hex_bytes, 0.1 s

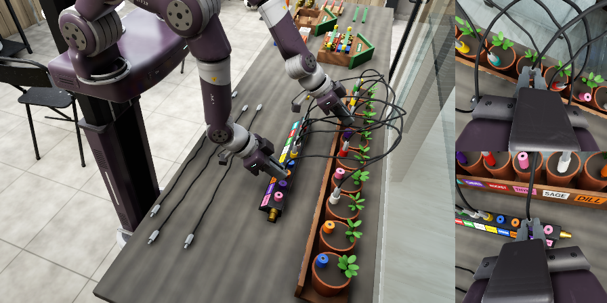R 139 641 593, 71 70 -1, -1 -1 -100, 13. L 348 582 753, 70 71 -12, -15 -2 -99, 13. Base. Camera 742, 0 69 73, 100 0 0

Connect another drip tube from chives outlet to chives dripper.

7D07E4833800800800FFF7E17E883A800800800FFF800800800
